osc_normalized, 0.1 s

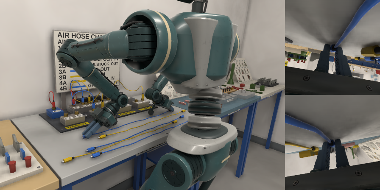R 339 -318 15, 0 -83 -55, 100 1 -1, 13. L 329 248 15, -1 82 -58, -100 -2 0, 12. Base. Camera -397 653 408, 69 -68 -25, -69 -72 6

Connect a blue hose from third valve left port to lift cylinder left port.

[0.000, 0.000, 0.000, 0.000, 0.000, 0.000, 1.00, 0.000, 0.000, 0.000, 0.000, 0.000, 0.000, 0.99, 0.000, 0.000, 0.000]
